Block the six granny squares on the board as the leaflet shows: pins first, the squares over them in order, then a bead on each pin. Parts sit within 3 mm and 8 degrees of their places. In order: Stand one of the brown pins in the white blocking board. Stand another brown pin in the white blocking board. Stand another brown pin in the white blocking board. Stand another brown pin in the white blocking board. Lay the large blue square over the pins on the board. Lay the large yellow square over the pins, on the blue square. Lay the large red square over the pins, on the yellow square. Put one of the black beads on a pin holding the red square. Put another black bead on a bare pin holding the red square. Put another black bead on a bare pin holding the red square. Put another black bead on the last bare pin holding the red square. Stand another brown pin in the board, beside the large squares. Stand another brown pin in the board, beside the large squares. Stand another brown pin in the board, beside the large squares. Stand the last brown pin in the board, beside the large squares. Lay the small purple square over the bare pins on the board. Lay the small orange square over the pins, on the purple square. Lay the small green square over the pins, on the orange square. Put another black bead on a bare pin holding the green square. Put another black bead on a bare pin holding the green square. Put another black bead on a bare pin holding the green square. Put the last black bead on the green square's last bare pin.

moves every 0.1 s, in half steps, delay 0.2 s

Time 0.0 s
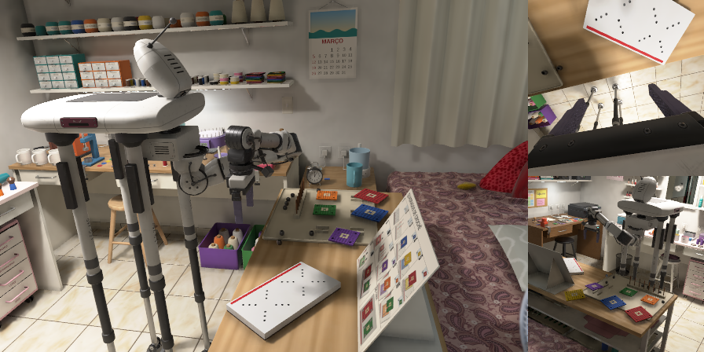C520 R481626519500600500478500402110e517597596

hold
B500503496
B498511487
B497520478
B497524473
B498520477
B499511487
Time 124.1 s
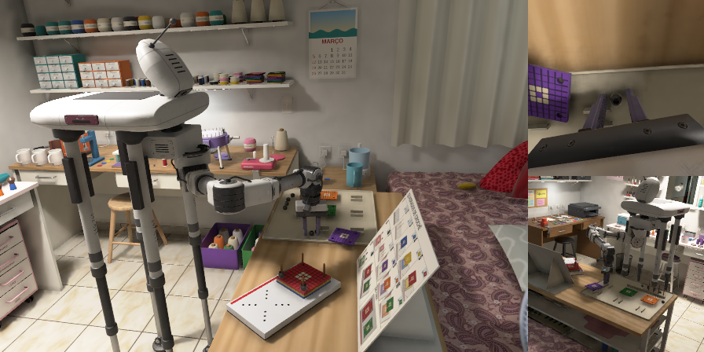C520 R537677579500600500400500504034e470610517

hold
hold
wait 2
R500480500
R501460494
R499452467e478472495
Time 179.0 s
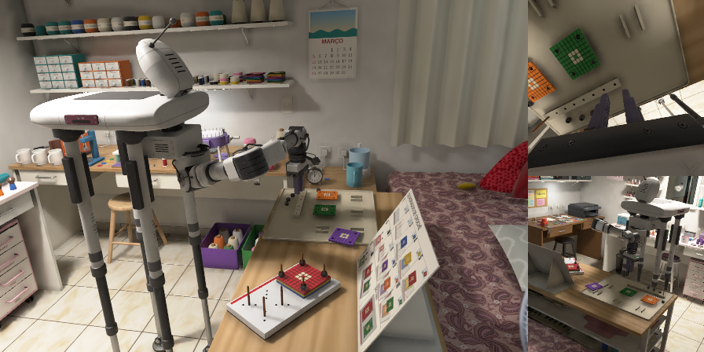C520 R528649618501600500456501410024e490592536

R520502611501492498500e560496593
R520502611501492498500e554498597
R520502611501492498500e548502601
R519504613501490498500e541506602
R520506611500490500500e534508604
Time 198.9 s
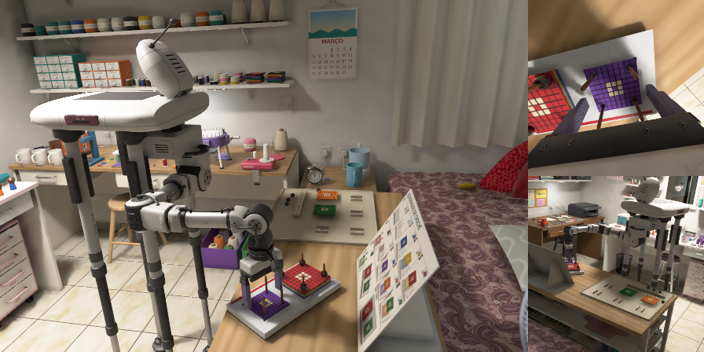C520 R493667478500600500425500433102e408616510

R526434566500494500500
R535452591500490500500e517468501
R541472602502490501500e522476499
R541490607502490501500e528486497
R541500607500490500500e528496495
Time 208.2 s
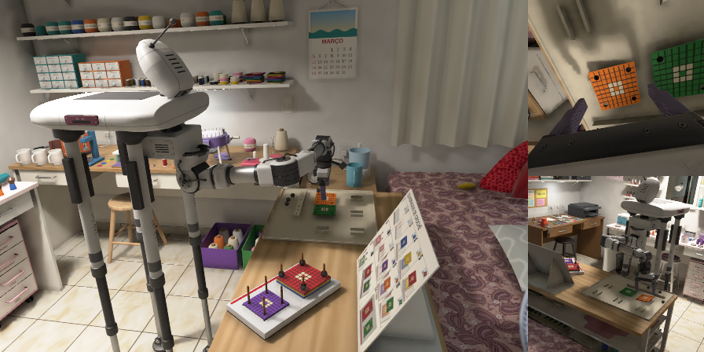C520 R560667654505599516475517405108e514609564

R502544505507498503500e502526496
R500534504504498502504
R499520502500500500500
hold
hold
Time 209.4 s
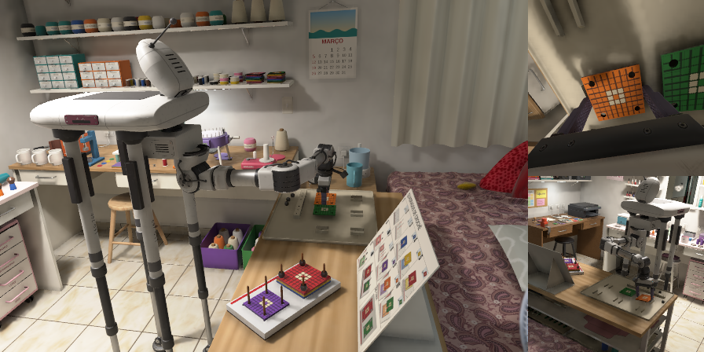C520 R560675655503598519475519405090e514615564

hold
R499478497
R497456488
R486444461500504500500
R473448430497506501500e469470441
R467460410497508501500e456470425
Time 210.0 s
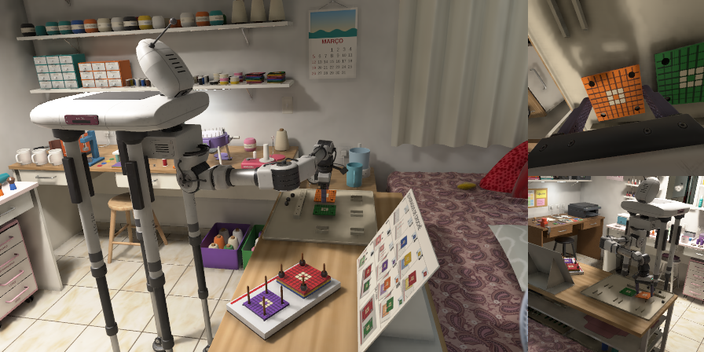C520 R559669653503598519475519405090e514613563

R462472401497510503500e448476419
R462480397497510503500e441486418
R460484396497510503500e436490421
R460488396497510503500e432492425
R460490394497510503500e428492430
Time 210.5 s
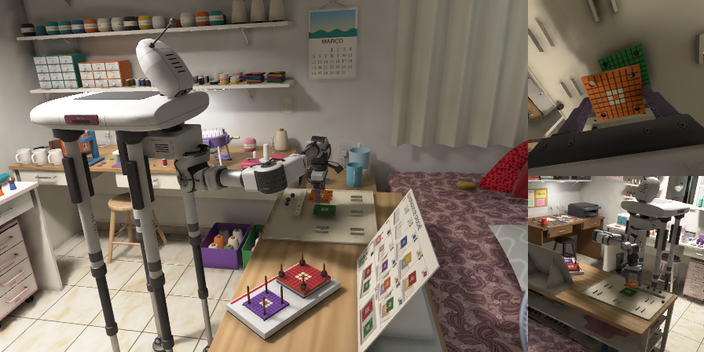C520 R551661628504599517467517407090e502607544

R460492394497510503500e422496432
R460490396497510503500e421494440
R460490396497510503500e417494445
R460490396497510503500e415496450
R460490396497510503500e411500453
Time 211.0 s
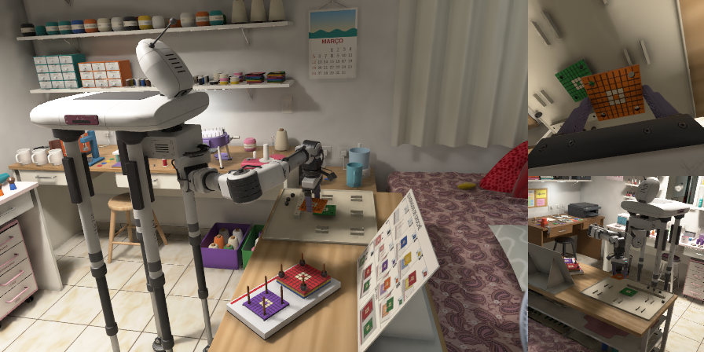C520 R540658600504599514458514410090e482605525

R460490396497510503500e412502460
R460492396497510503500e412500467
R462492397497510503500e415498475
R462490397495510502500e415498479
R460490396495510502500e416500484
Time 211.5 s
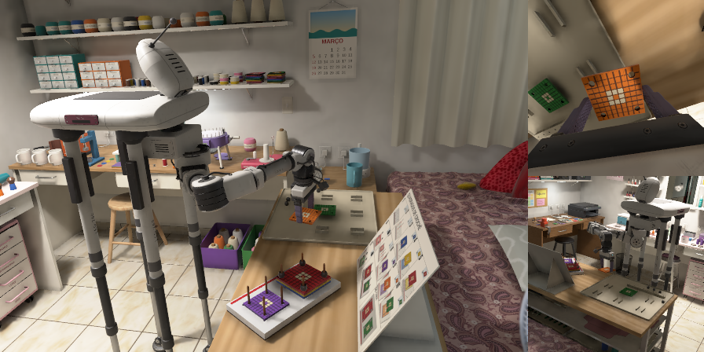C520 R530655573503599511450511414090e458605513

R460490396497510503500e419502487
R462490397497510503500e423502491
R462490397497510503500e428500495
R460490396497510503500e431500499
R460490396497510503500e441502501
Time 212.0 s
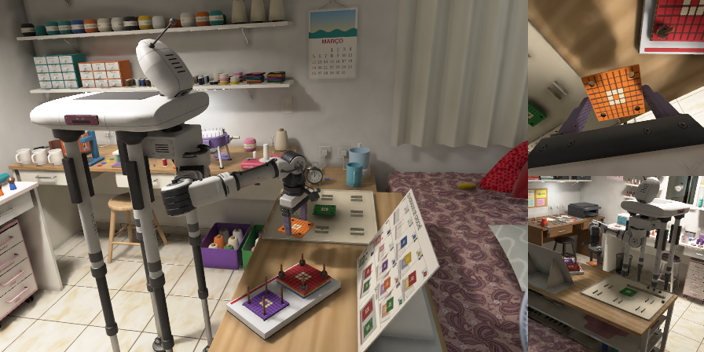C520 R520653545502600508442508419090e436606509

R460490396496512500500e446504503
R460490394496510500500e450500505
R460490394495510502500e458494506
R460490396497510503500e467496506
R460492396497510503500e467500506
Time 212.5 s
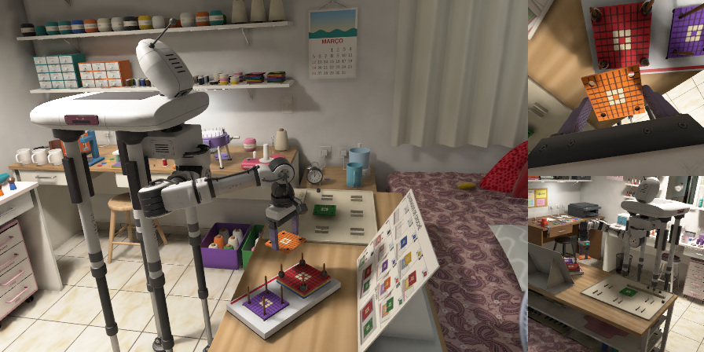C520 R509650517502600505435505424090e420606509

R460496396495510502500e472500505
R460498396495510502500e481496505
R461506398495510502500e486502503
R463516404497510501500e491508501
R473528430497508501500
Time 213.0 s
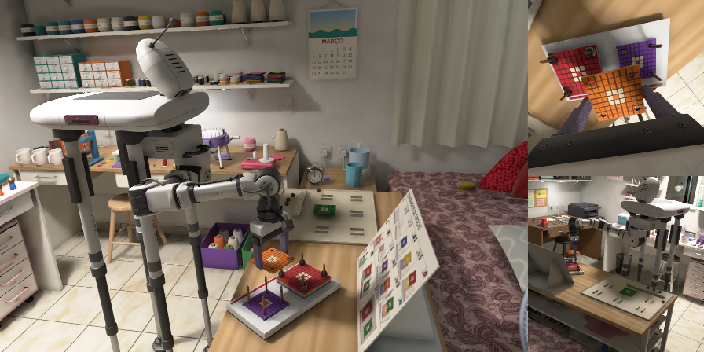C520 R499649490500600502428501430090e412606510

R485532459
R494524482
hold
hold
hold
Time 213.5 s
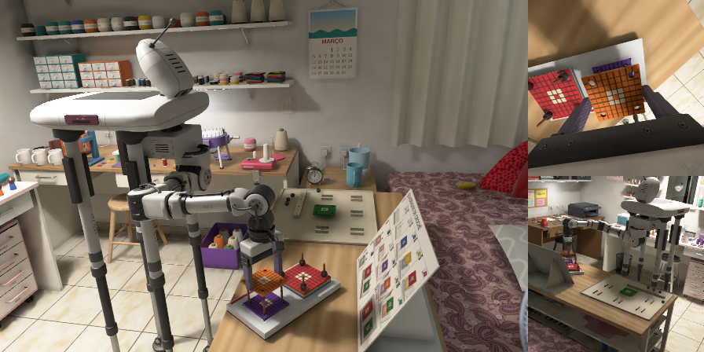C520 R494655476500600500425500434090e411609510

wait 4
R501508498
R503518499
R503522499
R500522500
R500528500
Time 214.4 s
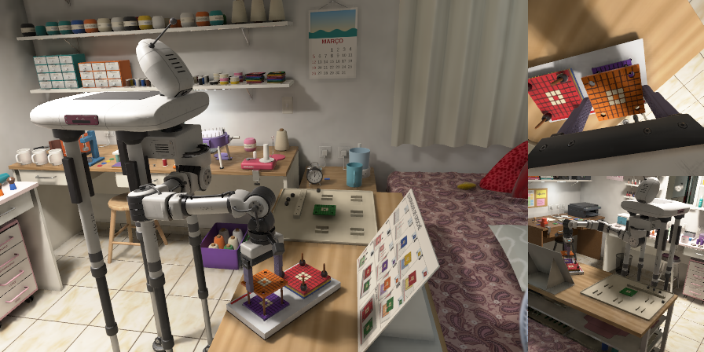C520 R494657476500600500425500434090e411610510

R500538500
R500546500e498516499
R500546500
R500538500
R500528500
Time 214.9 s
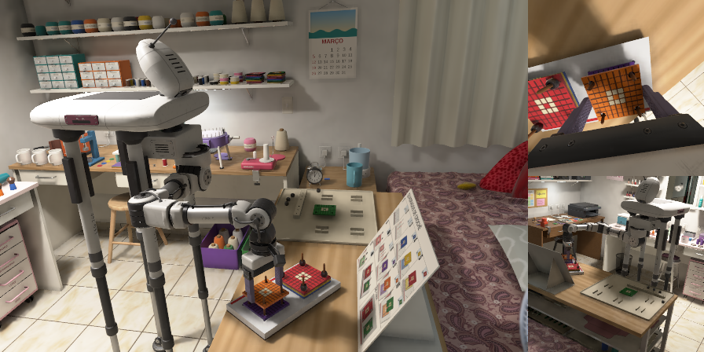C520 R494665476500600500425500434090e410614510

R500516500
hold
hold
hold
hold
hold
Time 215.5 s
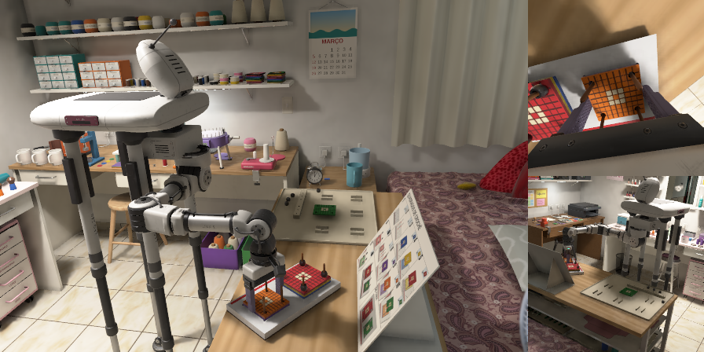C520 R494671476500600500425500434090e410618509

R500500500500500500514
R500500500500500500513
hold
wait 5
R500476500
R499450502
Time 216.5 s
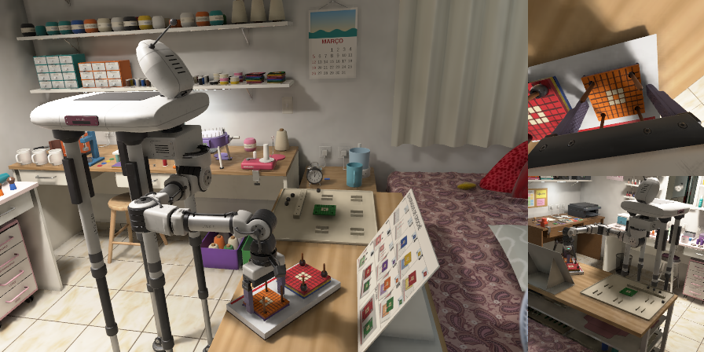C520 R494671476500600500425500434103e410618509

R502432505e504464502
R509428515500498500506e508460501
R525434543500494500500e513464501
R540448574502490501500e520472500
R550466591502488501500e529480497
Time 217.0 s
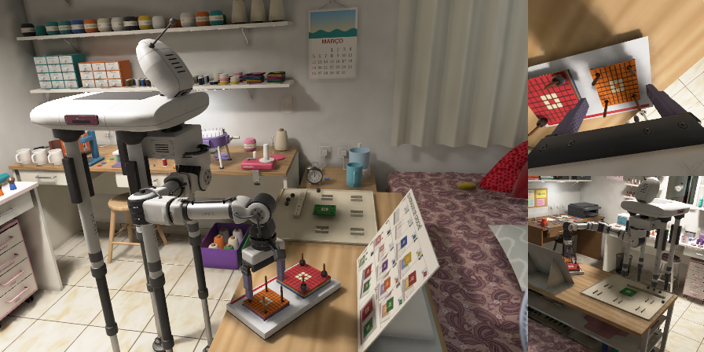C520 R495659477500600500425500433103e411611510

R552482598502488501500e532486496
R554494602500488500500e536490496
R555500600501488498500e545494495
R555504600503488499500e550500495
R554508602503486499500e556500496
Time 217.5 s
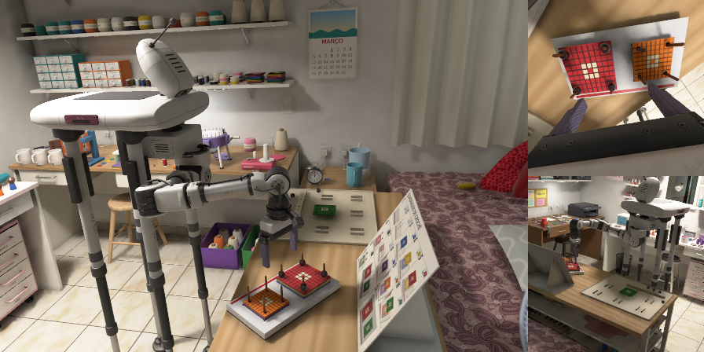C520 R507650501499600500433500426109e418606509

R553510601500486500500e560498497
R553512601500488500500e565500500
R551512600502488501500e568498503
R550512602503486499500e571498506
R549510604503486499500e574498510
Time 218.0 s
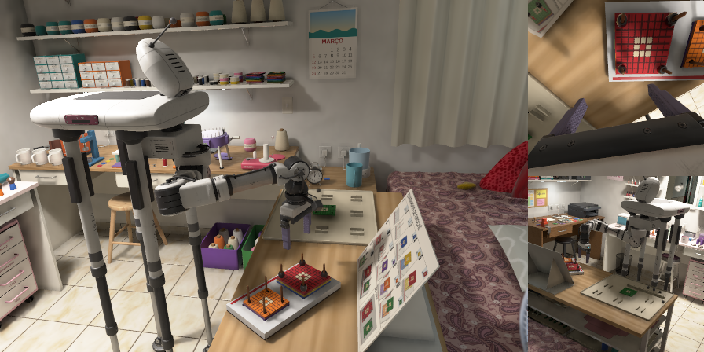C520 R521652527499600500442500419109e433605508

R547510605501486498500
R545512604500488500500
R542512605500488500500e584500523
R541512607502488501500e584500527
R540510606503486499500e584500534
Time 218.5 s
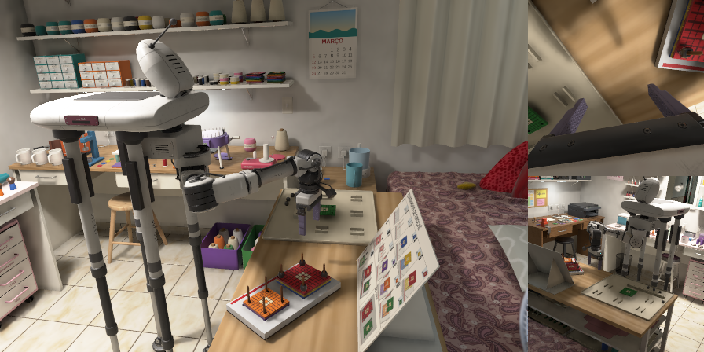C520 R534655555499600501452501412109e454605512

R537510607501486498500e583500540
R534510608501488498500e583498546
R534512610503488499500e581500550
R532512609502488501500e580500556
R530512608500486500500
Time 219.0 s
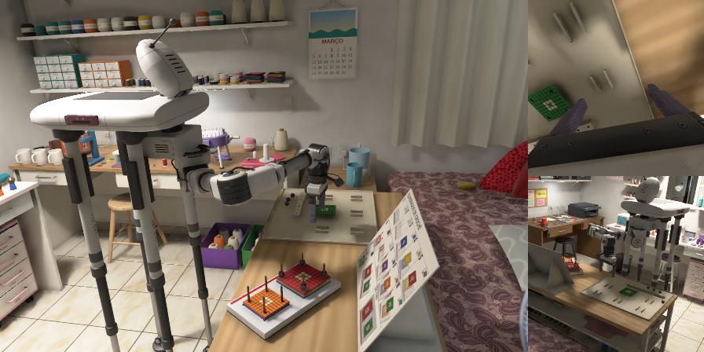C520 R543658583499600501462501407109e476604522

R532514609501486498500
R532516607501488498500
R530520602501488498500e566508574
R524524582502490501500e548504560
R515522556503494499500e532508542
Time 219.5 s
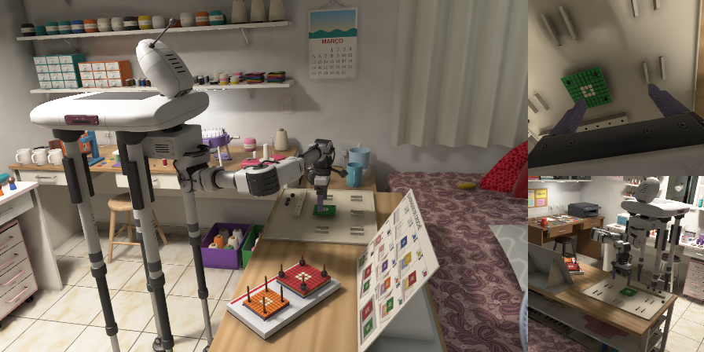C520 R551662612499600502473501404109e497606539

R507514529501498498500e516510520
R502506510
hold
hold
hold
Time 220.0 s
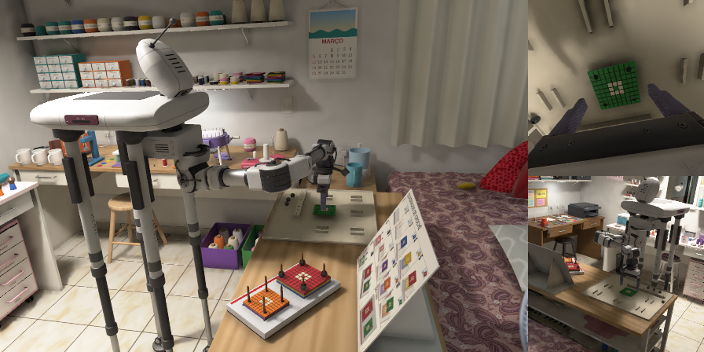C520 R555667626499600502478502402109e505608548

hold
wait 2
R502520501498498499494
R502540501
R502544501498498499500
R501536498
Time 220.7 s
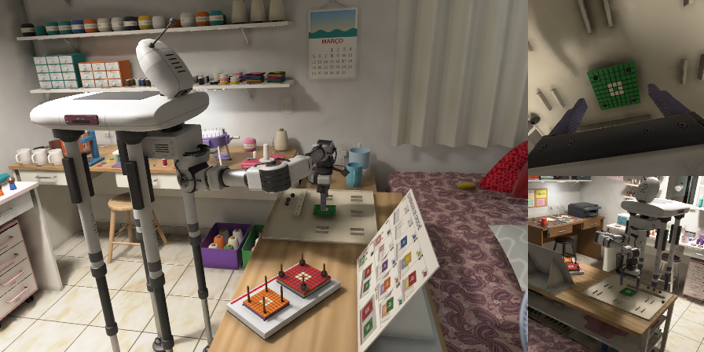C520 R555668625499600502479502402109e505609548

R500520500
hold
R500500500
R500500500500500500478
hold
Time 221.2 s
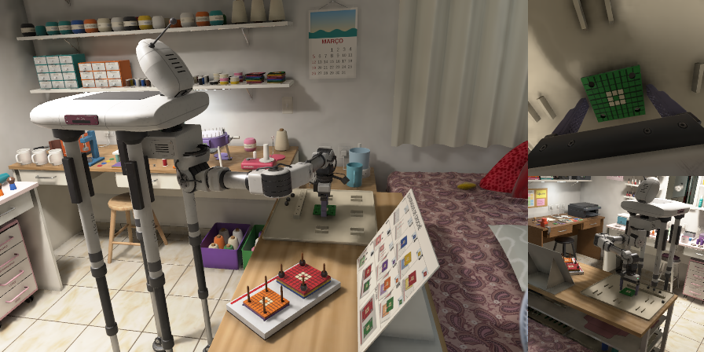C520 R555675626500600501480501402103e506613549

hold
hold
hold
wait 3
R498480495e496480498
R493460486e491472492
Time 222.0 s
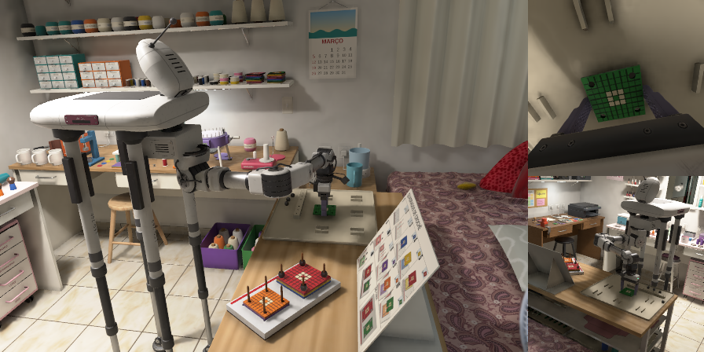C520 R555675626500600501480501402090e506613549

R478456456e470474463
R462468425
R452476403499502502500
R448480397e423490421
R448482397e415488424
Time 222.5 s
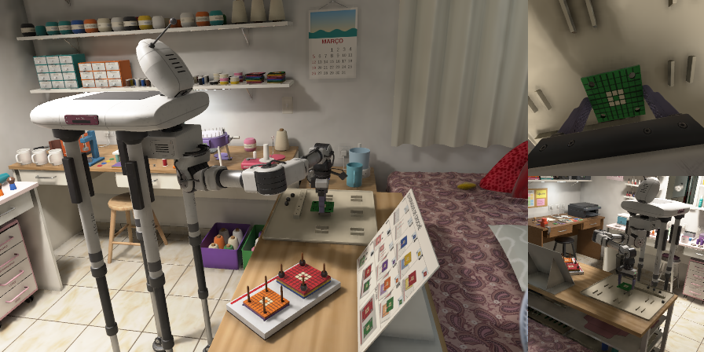C520 R551668617500600501480501402090e500608541

R446482397e410490431
R446484397e406496436
R448484397e404498444
R448484397e401498451
R446486397e395504455
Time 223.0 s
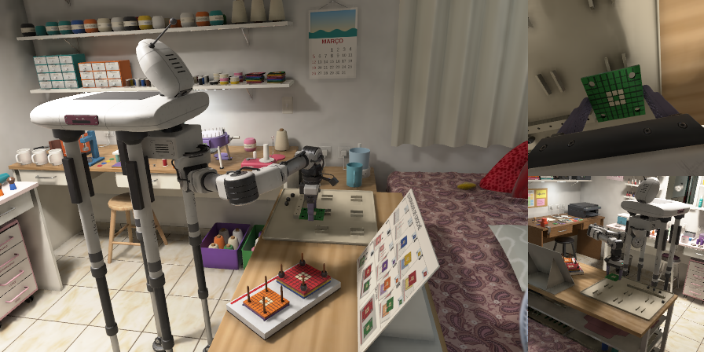C520 R537663589500600501479501402090e477606521

R446484397499502502500e398500465
R448486397499504502500
R451484396
R451486396500504500500e402502486
R452484394500508500500
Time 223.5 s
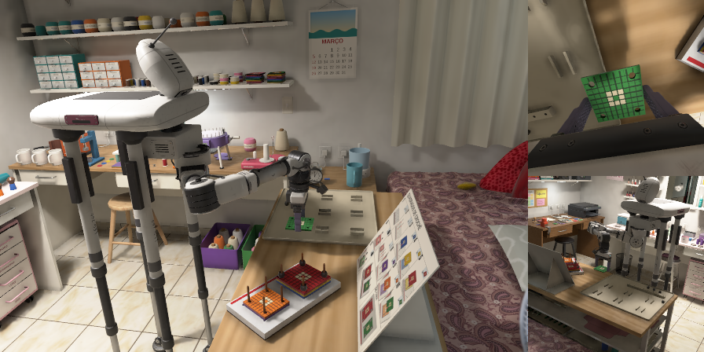C520 R524659562500600501478501403090e449606510

R452484394497510501500
R454486393497512501500
R456486394499512502500e429498504
R457484392500516500500
R459484391498520499500
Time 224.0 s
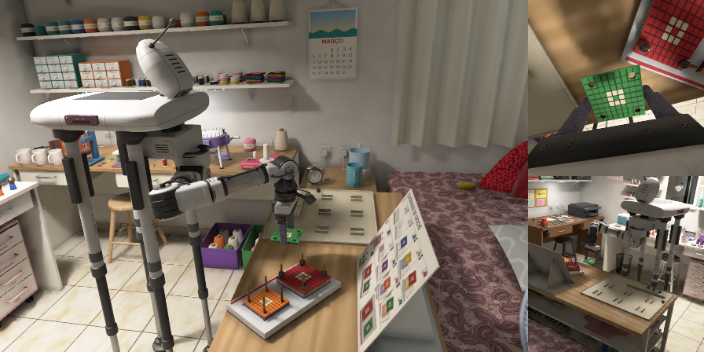C520 R511655534500600501471501404090e425608508

R464486391498526499500e462496508
R466486390499530502500e471490507
R469488389499534502500e478492506
R472492388498538499500e488496503
R474500389498538499500e497496501
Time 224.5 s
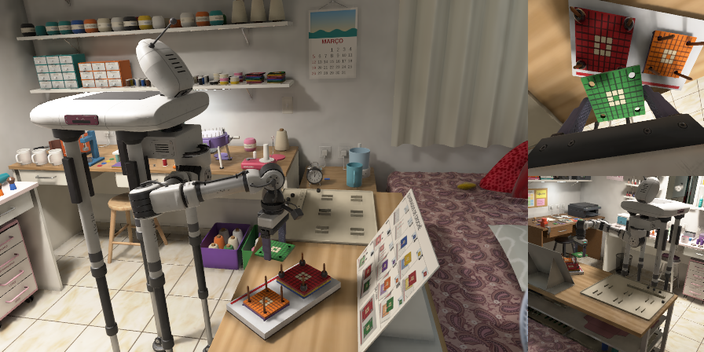C520 R501651505500600501452501412090e412607510

R473510395497536501500
R481526422497526501500
R491534455498516499500
R497526481
hold
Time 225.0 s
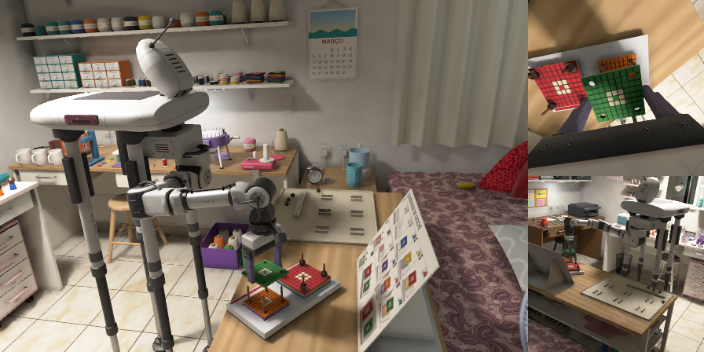C520 R494652478500600501428500431090e411608510

hold
hold
hold
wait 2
R503508499
R503518499501500498500
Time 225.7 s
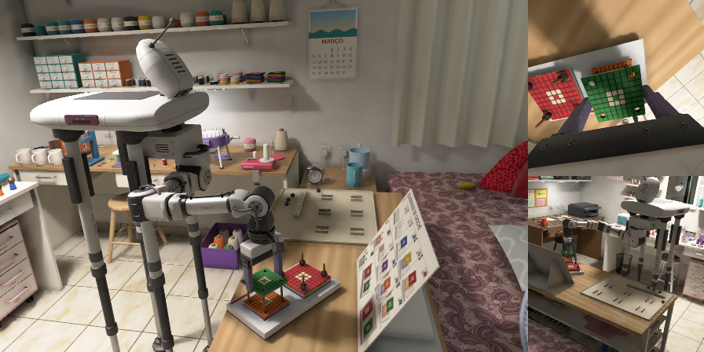C520 R494655476500600500426500433090e411610510

R502522501
R500520500
R500524500
R500532500e496510500
R500538500
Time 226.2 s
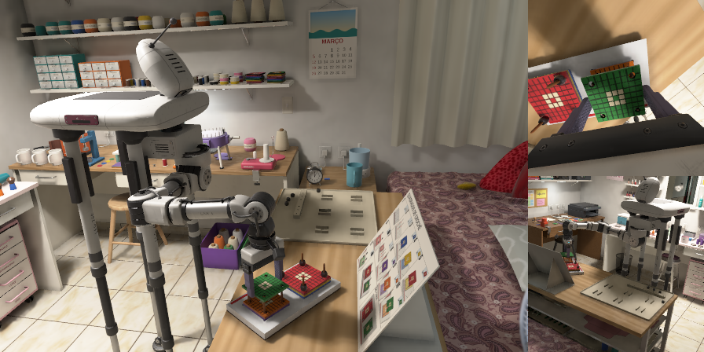C520 R495660476501600501426501433090e411613510

R500540500
R500538500
R500528500
R500514500
hold
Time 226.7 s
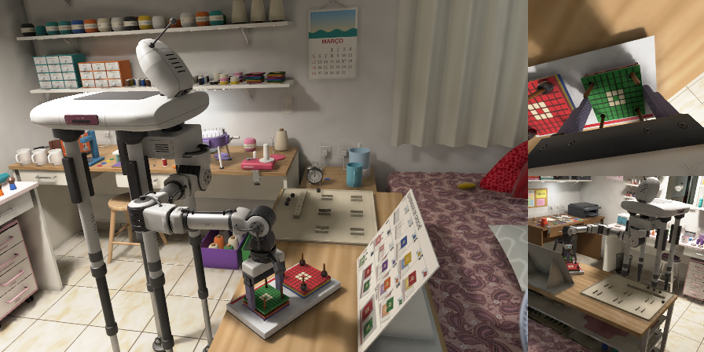C520 R495670476501600501426501433090e410617509

hold
hold
hold
hold
R500500500500500500514
R500500500500500500513
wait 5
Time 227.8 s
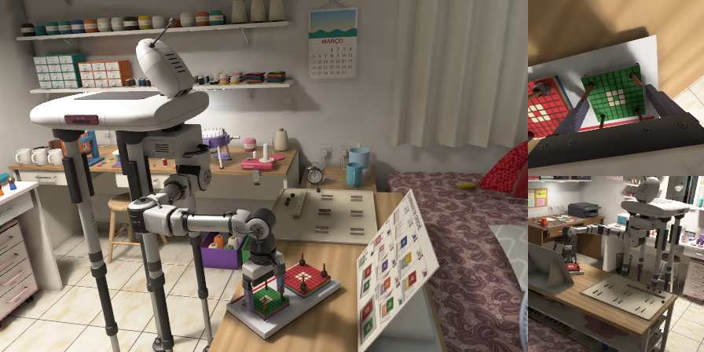C520 R495671476501600501426501433103e410618509

hold
R500476500
R501450503e502474501
R503430512e501460503
R507428529500500500460e500456504
R515438561500500500460
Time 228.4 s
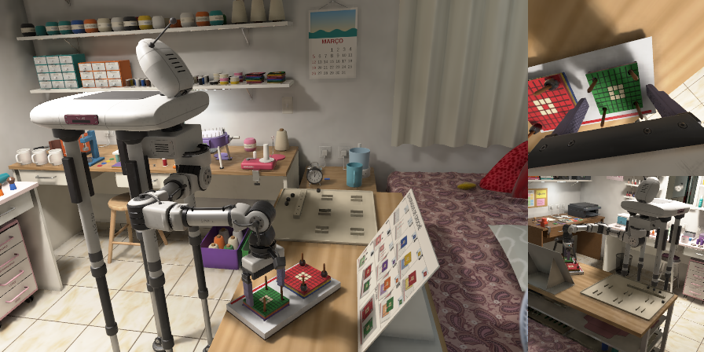C520 R495664477501600501426501433103e410616510

R521456589500500500460
R524474606
R525488611502500501460e502488501
R525498611502500501460e509486499
R526504611503500499471e519494497
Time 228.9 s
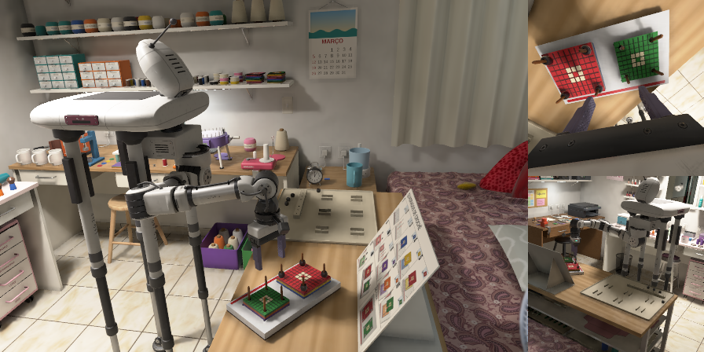C520 R499651497501600500426501433070e410608510

R527508614e526496496
R526510611e535494495
R525510611e544494495
R526510613e548492494
R524512612e556492496
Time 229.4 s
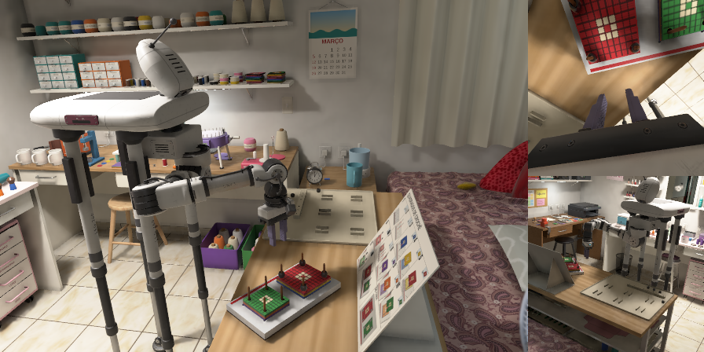C520 R505653526501600501426501433034e415605510

R522512612e560488497
R520512611
R519512613
R517512612e583484509
R516510611
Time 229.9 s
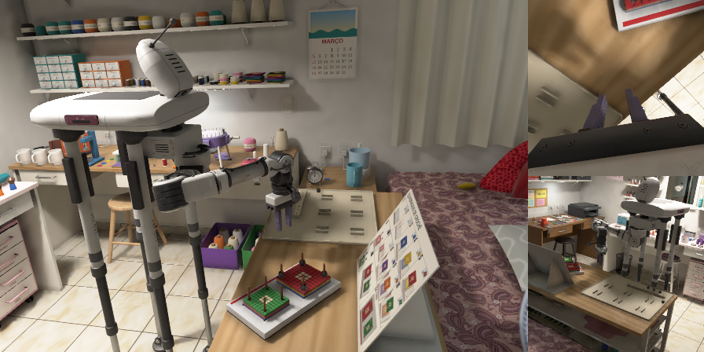C520 R511656556501600501425501433034e430602509

R515510613
R512512614
R511512611e600480536
R509510612
R508510614
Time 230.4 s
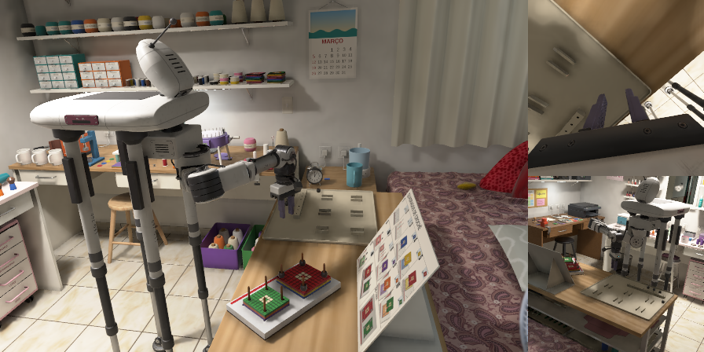C520 R515659586501600501425501433034e455599513

R506510613
R506510613e597484568
R504512613
R504514613
R504514613
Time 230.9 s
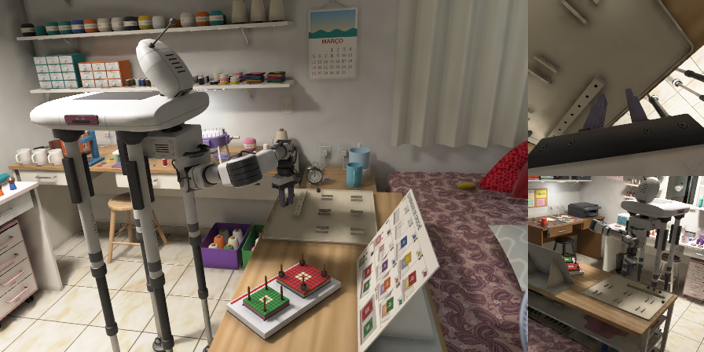C520 R516662616500600500425501433034e482594528

R506516613e577498594
R505518606e567500594
R503522584e550506576
R501522559
R500514530
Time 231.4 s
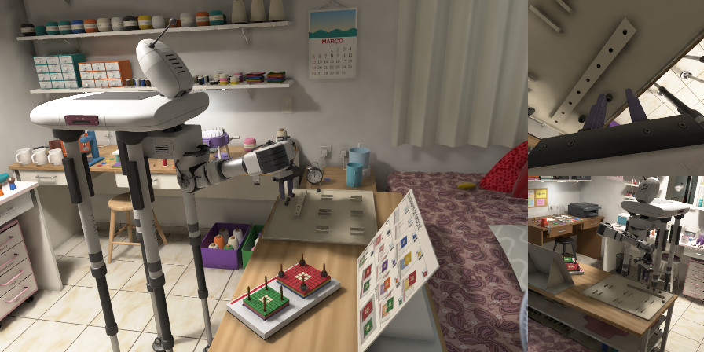C520 R517666644500600500426500433034e504593553

R502504512
hold
hold
hold
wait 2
R501520498
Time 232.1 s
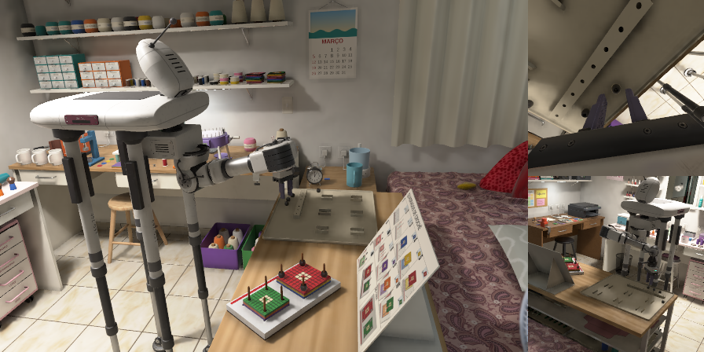C520 R517668650501600501425501433034e509595560

R501540498
R501544498
R500536500
R500520500
R500508500
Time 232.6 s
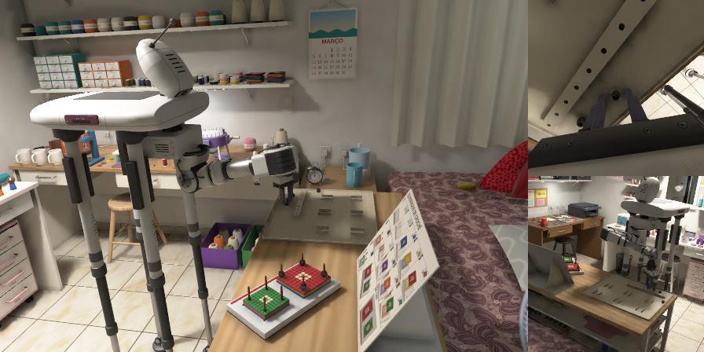C520 R517676650500600501425501433034e510598560

hold
R500500500499500502480
hold
hold
hold
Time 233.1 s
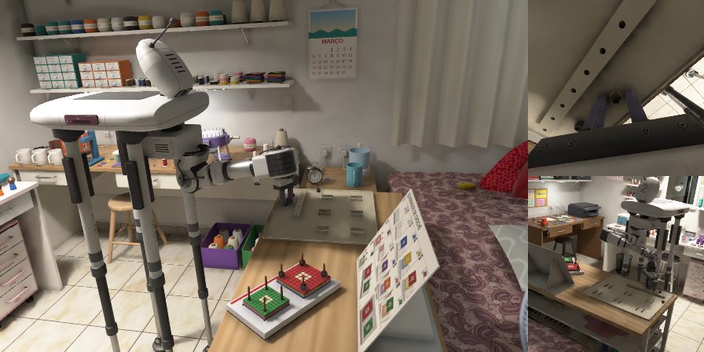C520 R517678650500600500425500433034e510600561

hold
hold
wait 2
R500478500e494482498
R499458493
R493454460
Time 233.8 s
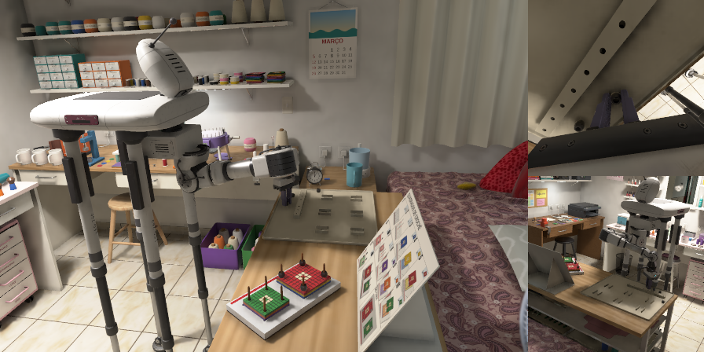C520 R517677650500600500425500433019e510600561

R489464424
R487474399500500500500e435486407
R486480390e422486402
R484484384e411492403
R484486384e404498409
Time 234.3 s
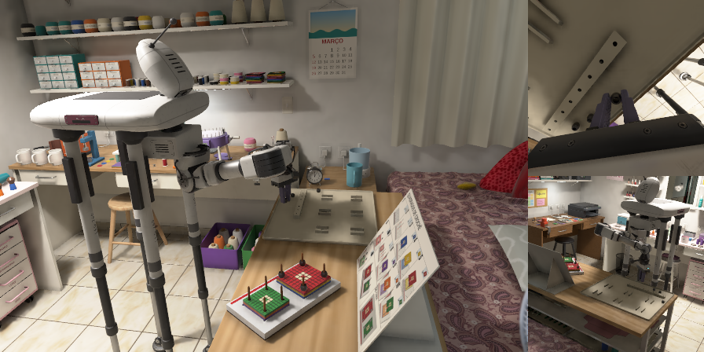C520 R515667633500600501426501433019e501595547

R484488384e398504417
R486488385e391506423
R486488385
R483488386
R483488386497500501500
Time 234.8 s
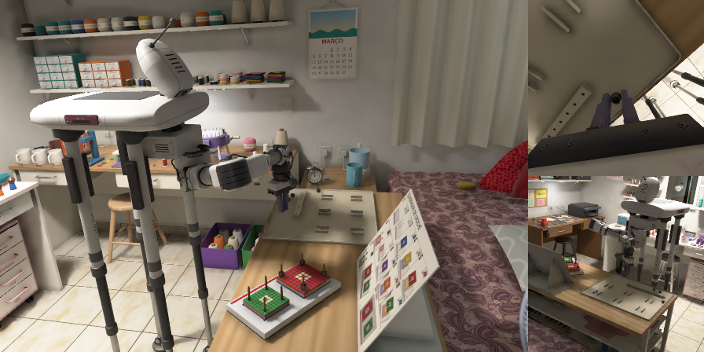C520 R511664603500600501426501433019e474595523

R486488385e387508465
R486488385
R484488384
R484488384
R486486385e411514495
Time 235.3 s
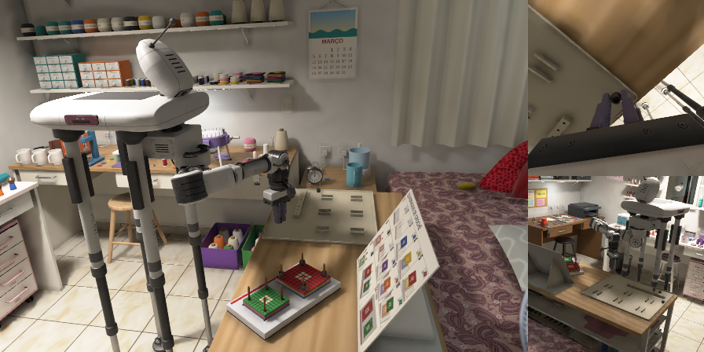C520 R507660572500600501426501433019e444599511

R486488385e421508501
R486488385e431510503
R486488385e441510505
R483488386e449508507
R483488386e458508506
